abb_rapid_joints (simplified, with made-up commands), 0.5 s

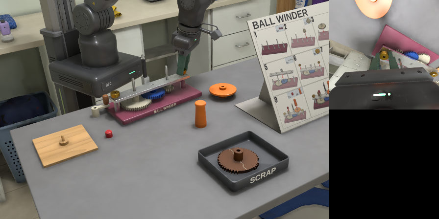R joints -4 38 89 -2 65 170, 505 -41 83, -21 -4 -98, 26 -97 -1, 24. Torso joints 487. Camera 1176 -894 543, -58 65 -48, 77 63 -7
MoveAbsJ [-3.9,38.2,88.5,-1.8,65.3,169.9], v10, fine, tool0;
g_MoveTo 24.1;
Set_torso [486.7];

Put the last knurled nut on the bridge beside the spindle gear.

MoveAbsJ [-3.9,38.2,88.5,-1.8,65.4,169.9], v10, fine, tool0;
g_MoveTo 39.1;
